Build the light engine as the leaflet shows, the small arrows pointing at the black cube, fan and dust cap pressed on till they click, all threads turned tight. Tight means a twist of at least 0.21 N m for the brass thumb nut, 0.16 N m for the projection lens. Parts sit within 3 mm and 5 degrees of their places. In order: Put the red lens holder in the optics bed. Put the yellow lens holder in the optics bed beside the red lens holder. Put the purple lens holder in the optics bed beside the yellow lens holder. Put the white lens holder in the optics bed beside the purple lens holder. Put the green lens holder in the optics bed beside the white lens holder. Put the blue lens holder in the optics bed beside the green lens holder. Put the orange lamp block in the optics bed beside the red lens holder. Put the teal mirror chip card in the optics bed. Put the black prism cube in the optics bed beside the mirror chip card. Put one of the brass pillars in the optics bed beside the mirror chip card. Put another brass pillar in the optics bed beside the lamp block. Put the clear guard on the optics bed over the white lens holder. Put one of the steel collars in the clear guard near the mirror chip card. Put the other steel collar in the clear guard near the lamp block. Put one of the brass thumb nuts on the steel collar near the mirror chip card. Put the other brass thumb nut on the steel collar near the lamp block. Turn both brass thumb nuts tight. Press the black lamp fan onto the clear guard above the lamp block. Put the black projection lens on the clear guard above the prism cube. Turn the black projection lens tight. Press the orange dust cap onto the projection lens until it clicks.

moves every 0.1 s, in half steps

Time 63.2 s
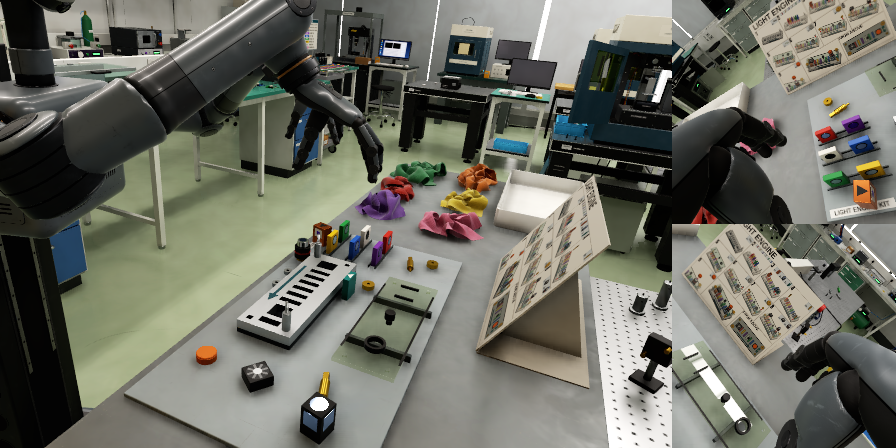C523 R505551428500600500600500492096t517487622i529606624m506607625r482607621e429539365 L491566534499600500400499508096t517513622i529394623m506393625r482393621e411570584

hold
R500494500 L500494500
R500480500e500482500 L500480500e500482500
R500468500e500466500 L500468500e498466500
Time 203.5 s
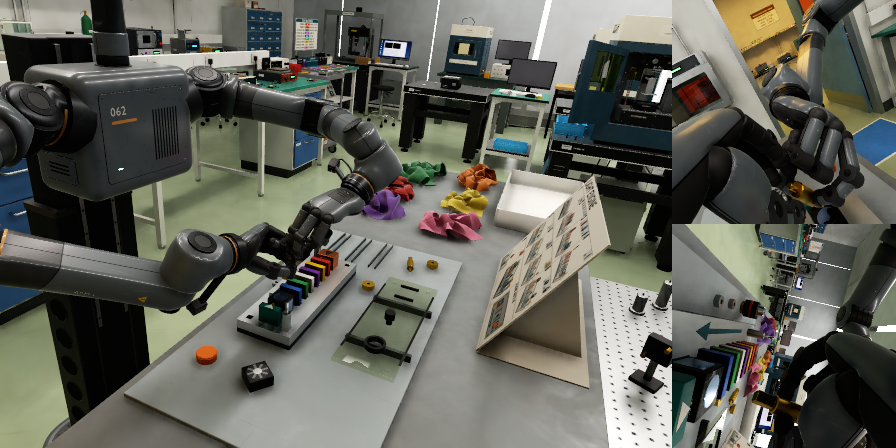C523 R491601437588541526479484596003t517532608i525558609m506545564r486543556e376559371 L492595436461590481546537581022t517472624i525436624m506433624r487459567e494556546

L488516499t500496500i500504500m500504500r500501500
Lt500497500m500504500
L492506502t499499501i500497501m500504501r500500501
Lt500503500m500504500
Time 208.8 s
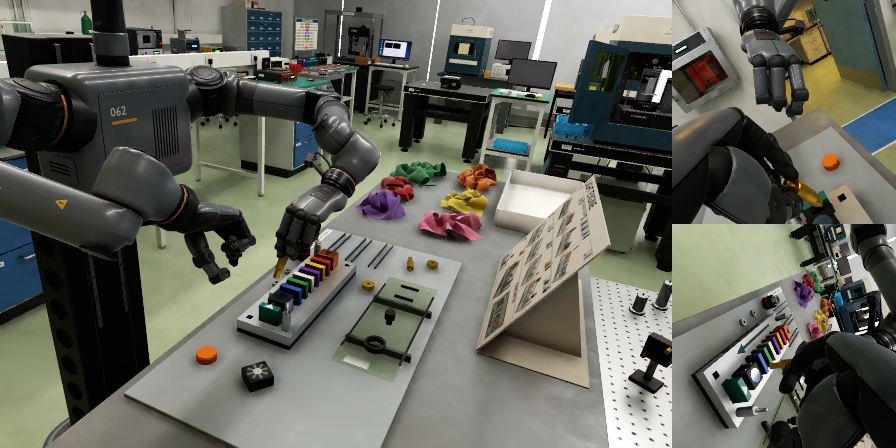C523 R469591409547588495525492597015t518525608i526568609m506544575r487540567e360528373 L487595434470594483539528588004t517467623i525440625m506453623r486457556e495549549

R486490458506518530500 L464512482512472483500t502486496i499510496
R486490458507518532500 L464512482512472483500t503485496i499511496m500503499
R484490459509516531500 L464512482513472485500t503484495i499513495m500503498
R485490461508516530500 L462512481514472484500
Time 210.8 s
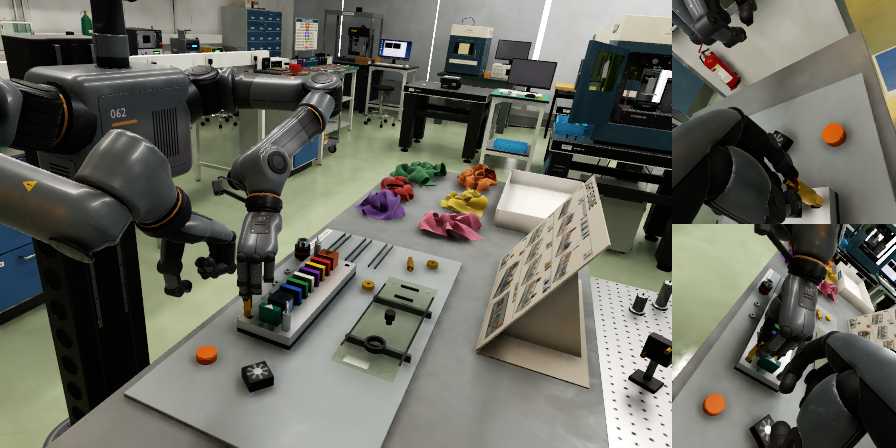C523 R461587390500600500552500585015t518525608i526568609m506544575r487540567e365527372 L471611426500600498491502600000t517465623i525440625m506456622r486457556e496542536

L504500503496486500500
L504500503497488499500
L503500501497492499500
L502500499500496500500
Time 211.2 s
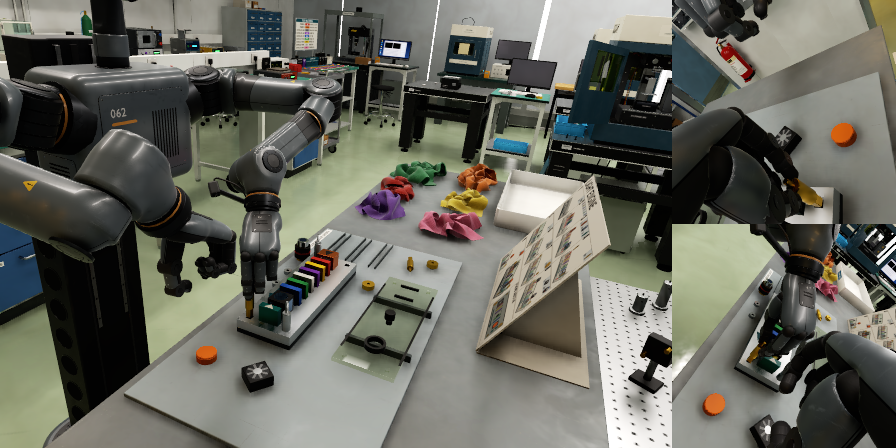C523 R461587390500600500552500585015t518525608i526568609m506544575r487540567e365527372 L472611427500600496483504598000t517465623i525440625m506456622r486457556e496544537

L500498500500498500500
L500498500
hold
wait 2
L500502500
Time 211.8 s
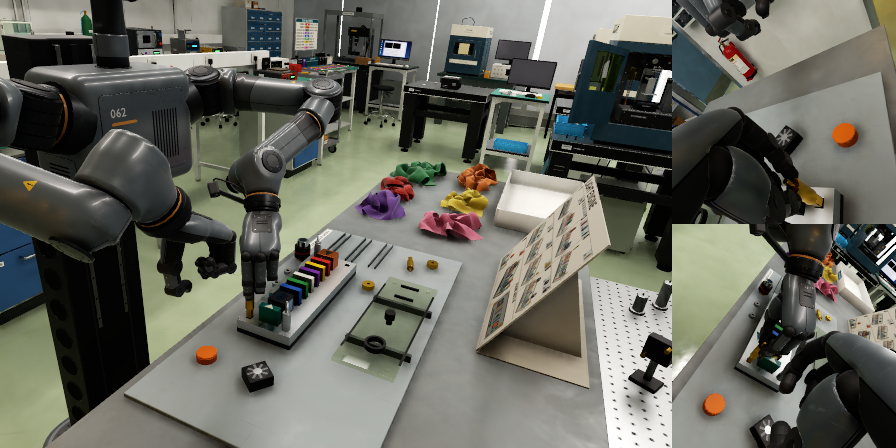C523 R461587390500600500552500585015t518525608i526568609m506544575r487540567e365527372 L472611426500600496482504598000t517465623i525440625m506456622r486457556e496545537

L500504500
L500506500
L500506500
hold
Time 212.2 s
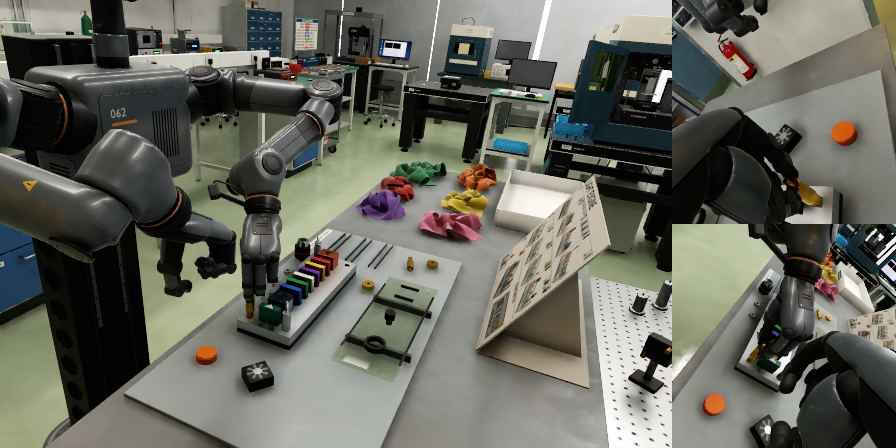C523 R461587390500600500552500585015t518525608i526568609m506544575r487540567e365527372 L472612426500600496482504598000t517465623i525440625m506456622r486457556e496545537

L498502501
hold
hold
hold
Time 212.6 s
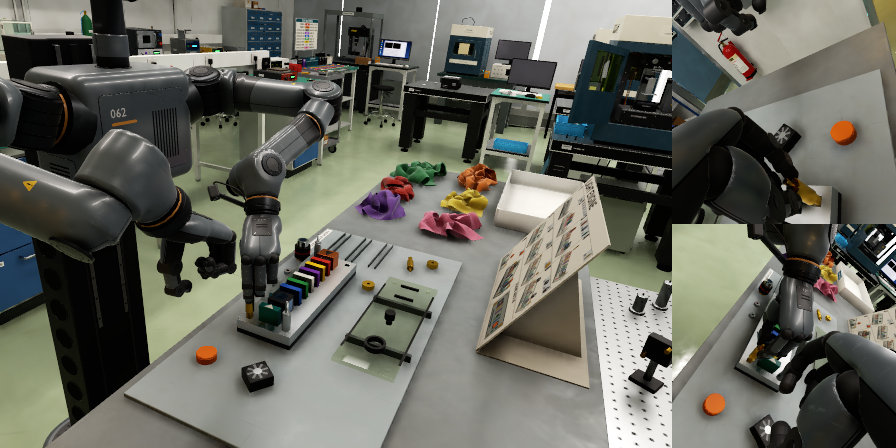C523 R461587390500600500552500585015t518525608i526568609m506544575r487540567e365527372 L472612426500600496482504598000t517465623i525440625m506456622r486457556e496546537

L500506500
L500512500
L500516500
L500516500t503488497i499512496m500501499
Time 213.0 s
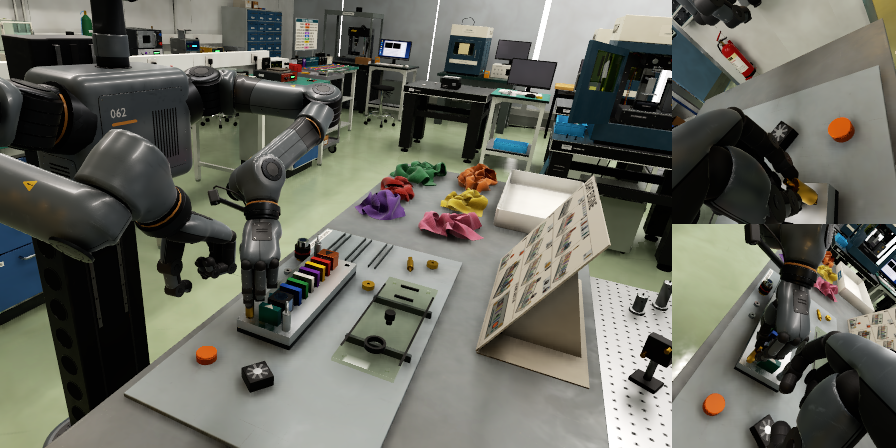C523 R461587390500600500552500585015t518525608i526568609m506544575r487540567e365527372 L472615426500600496482504598000t517465623i525440625m506456622r486457556e496547537

L500510500t501496499i500504499
Lt500501500i500499500m500499500
Lt500501500i500499500m500498500
L501502502t500502500i500498500m500497501
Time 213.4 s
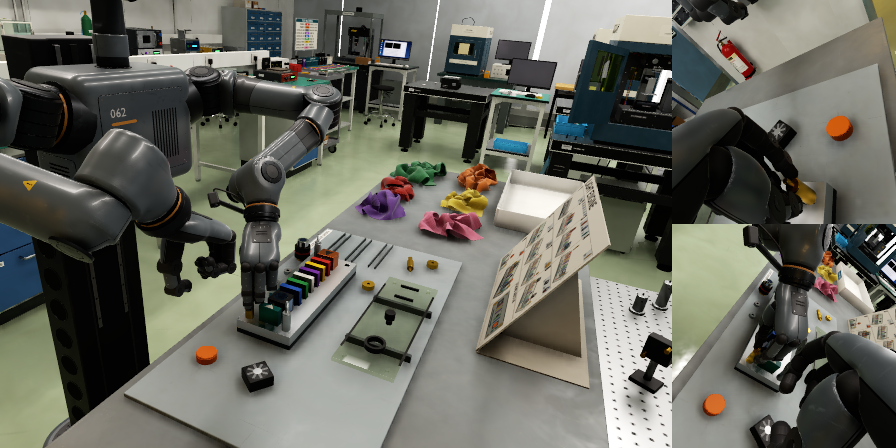C523 R460587390500600500552500585015t518525608i526568609m506544575r487540567e365527372 L472616426500600496482504598004t517467624i525438625m506456621r486457556e496548537

Lt500502500i500498500m500497501
Lt500505500i501495500m500490502r500501502
Lt500509500i501491500m500475503r500501505
Lt500507500i501494500m500472503r500501505
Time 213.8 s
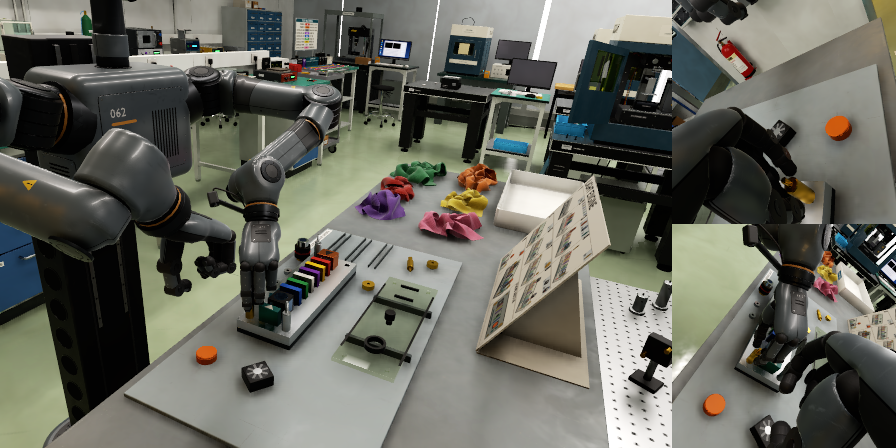C523 R460587390500600500552500585015t518525608i526568609m506544575r487540567e365527372 L472615427500600495482505598013t517471624i525433625m506451620r487458558e496548537

Lt500503500i500499499m500471503r500501505
Lm500474504r500501505
Lm500475505r500501505
hold
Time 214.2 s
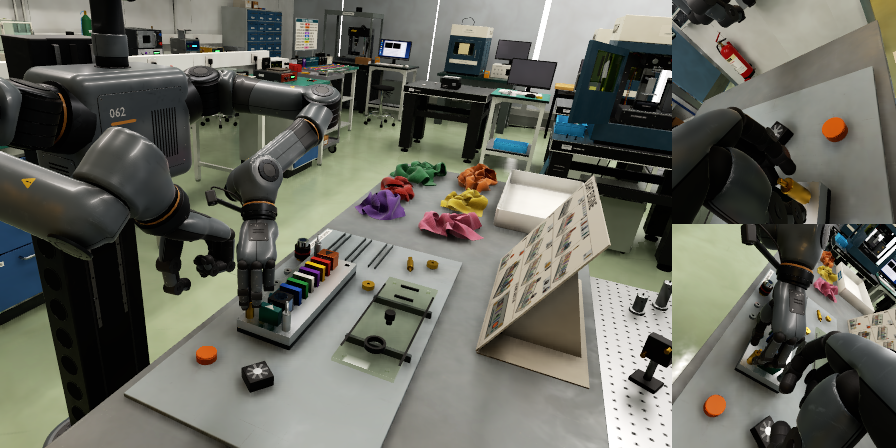C523 R460587390501600500552500585015t518525608i526568609m506544575r487540567e365527372 L472615427501600495482505598030t517475624i525432625m506425623r487459565e496548537

L513504494502498499500m500480505
L501502497m500507501
Lm500514500
Lm500515500
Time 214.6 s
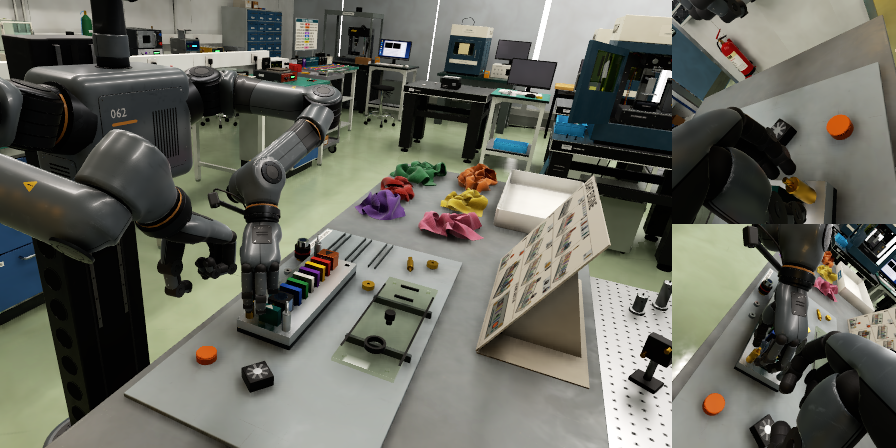C523 R461587390500600500552500585015t518525608i526568609m506544575r487540567e365527372 L472616426500600496481504598030t517475624i525432625m506424625r487459566e496548537

hold
hold
L502490499e501486497
Re503492501 L500476500
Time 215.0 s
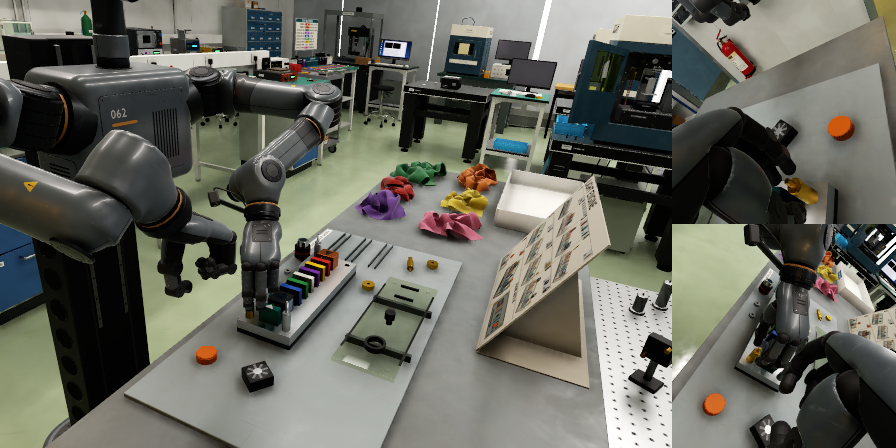C523 R461587390500600500552500585015t518525608i526568609m506544575r487540567e365527372 L472615426500600496481504598026t517475624i525432625m506432625r487459566e496547537

L498460501
L498454501
L498460501
L500470500
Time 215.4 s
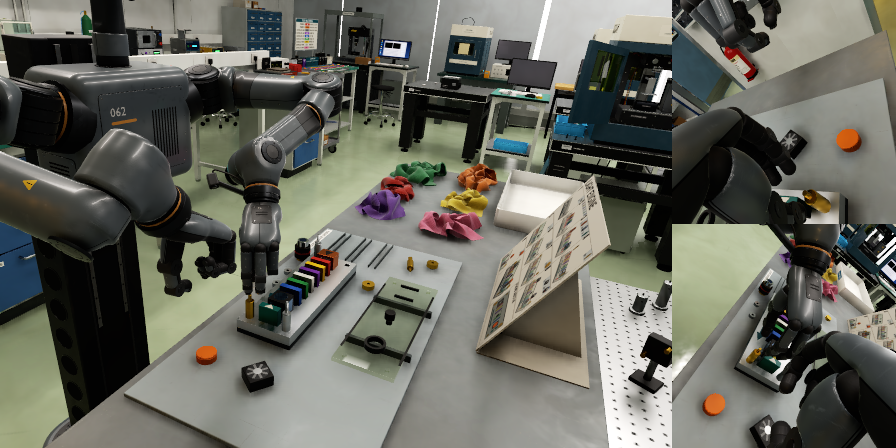C523 R461587390500600500552500585015t518525608i526568609m506544575r487540567e365526372 L472606426501600496482504598026t517475624i525432625m506432625r487459566e496541537

L500484500
hold
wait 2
Lt500504501i500494502m500504497
Lt500516502i502482503m500516486
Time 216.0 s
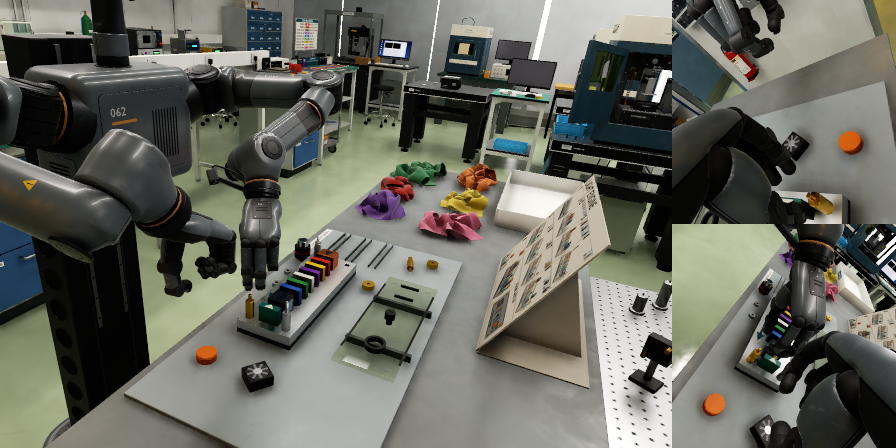C523 R461587390500600500552500585015t518525608i526568609m506544575r487540567e365526372 L472605427500600496481504598026t517475624i525432625m506432625r487459566e496540538

Lt500529500i503472501m500521470
Lt501533497i503470497m500519460
Lt500524496m500509466
Lt500513497m500503480
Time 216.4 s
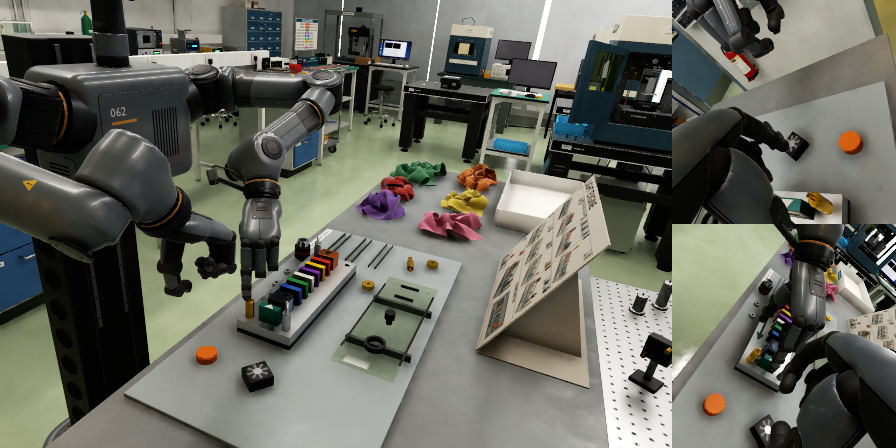C523 R461587390500600500552500585015t518525608i526568609m506544575r487540567e365526372 L472605427500600496482504598065t517508623i529398625m506456583r487459566e496540538

hold
Li500499500m500500497
hold
hold
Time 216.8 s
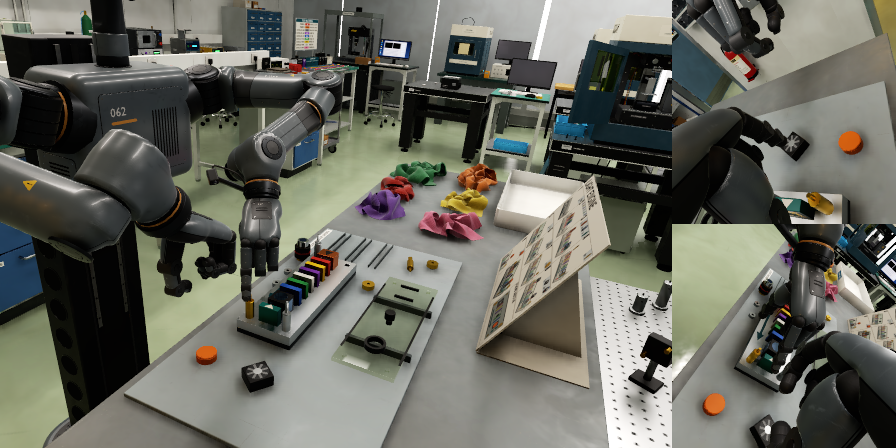C523 R461587390500600500552500585015t518525608i526568609m506544575r487540567e365526372 L472605426500600496482504598071t516513622i529395624m506456575r487459566e496540538

L515500513500492500500t500489502i499509501
L532502529500484500500t500483502i499511501
L550502547500476500500t500483501i499511500
L562504557501470502500t500488500i499510500e496494555
